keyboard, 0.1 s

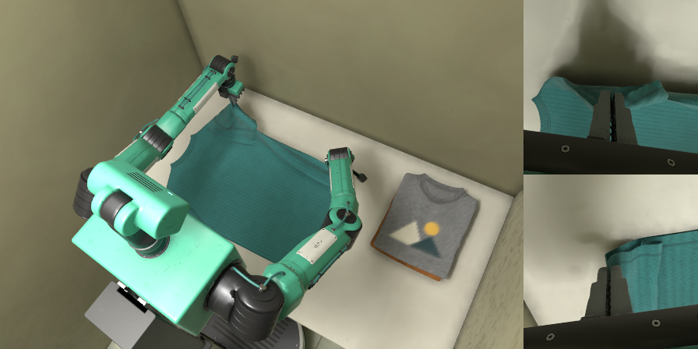R 88 1716 809, 9 98 17, -50 20 -84, 2. L -322 1591 1097, 1 100 1, 87 0 -50, 3. Base. Camera 1792, -12 89 43, 99 13 0

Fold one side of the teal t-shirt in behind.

R> d1 f1 w2 x2 L> d3 f2 w6 x3
